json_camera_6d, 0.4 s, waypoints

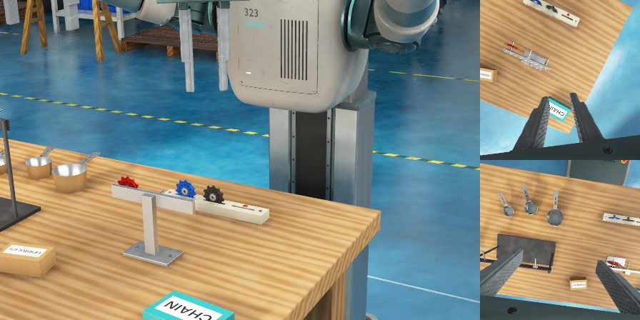R -353 -249 1399, 2 93 36, 88 15 -45, 128. L -48 -113 1139, 2 94 35, 100 -4 5, 36. Camera 612, -2 -94 -35
{"right": {"position": [-0.353, -0.249, 1.399], "rotation": [0.479, -0.321, 0.817, 0.878, 0.155, -0.454], "gripper": 0.128}, "left": {"position": [-0.048, -0.113, 1.139], "rotation": [-0.057, -0.350, 0.935, 0.998, -0.042, 0.045], "gripper": 0.036}}

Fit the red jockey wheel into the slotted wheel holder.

{"right": {"position": [-0.354, -0.250, 1.400], "rotation": [0.479, -0.320, 0.817, 0.877, 0.155, -0.454], "gripper": 0.128}, "left": {"position": [-0.151, -0.075, 1.247], "rotation": [-0.509, -0.295, 0.808, 0.860, -0.197, 0.470], "gripper": 0.018}}
